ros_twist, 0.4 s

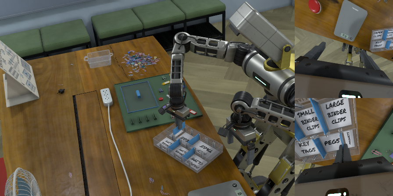R 422 -186 61, -1 -1 -100, 36 -93 0, 2. L 397 282 280, 0 0 -100, 0 -100 0, 110. Base. Camera 979 1119 1238, -25 -78 -57, -92 37 -10

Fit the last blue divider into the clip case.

right_twist: {linear: {x: 0.000, y: 0.000, z: -0.017}, angular: {x: 0.00, y: 0.00, z: 0.00}}
right_gripper: {position: 0.000}
left_twist: {linear: {x: 0.000, y: 0.000, z: 0.000}, angular: {x: 0.00, y: 0.00, z: 0.00}}
left_gripper: {position: 0.110}
cmd_vel: {linear: {x: 0.000, y: 0.000}, angular: {z: 0.000}}
